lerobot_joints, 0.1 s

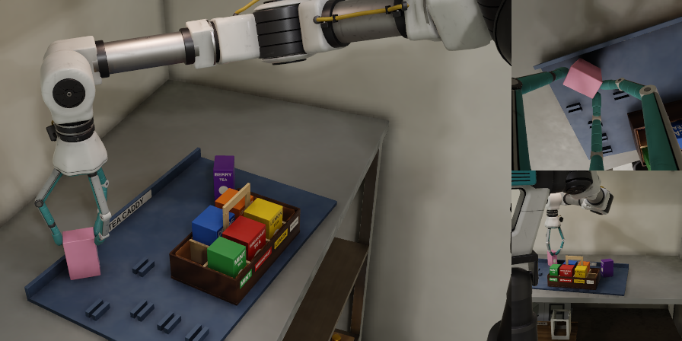R joints 61 41 -58 58 -114 88 4, 642 -337 90, 0 0 -100, -99 -12 0, 40, tips 0 -55 200, 10 6 200, -11 6 200. Torso joints 454. Base. Camera 445 659 869, -7 -83 -55, -100 9 0
{"j1.pos": 61.4, "j2.pos": 41.4, "j3.pos": -58.3, "j4.pos": 57.9, "j5.pos": -114.3, "j6.pos": 88.2, "j7.pos": 3.8, "grip.pos": 23, "thumb_x.pos": 0.0, "thumb_y.pos": -55.5, "thumb_z.pos": 199.7, "index_x.pos": 9.8, "index_y.pos": 5.9, "index_z.pos": 199.5, "middle_x.pos": -11.2, "middle_y.pos": 6.4, "middle_z.pos": 200.0, "t1.pos": 453.7, "forward.pos": 0.0, "left.pos": 0.0, "turn_left.pos": 0.0}

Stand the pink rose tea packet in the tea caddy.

{"j1.pos": 62.0, "j2.pos": 41.7, "j3.pos": -58.2, "j4.pos": 58.6, "j5.pos": -114.1, "j6.pos": 89.1, "j7.pos": 4.1, "grip.pos": 15, "thumb_x.pos": 0.0, "thumb_y.pos": -49.2, "thumb_z.pos": 199.6, "index_x.pos": 6.8, "index_y.pos": 1.1, "index_z.pos": 198.0, "middle_x.pos": -7.9, "middle_y.pos": 0.9, "middle_z.pos": 198.4, "t1.pos": 453.7, "forward.pos": 0.0, "left.pos": -0.1, "turn_left.pos": 0.0}
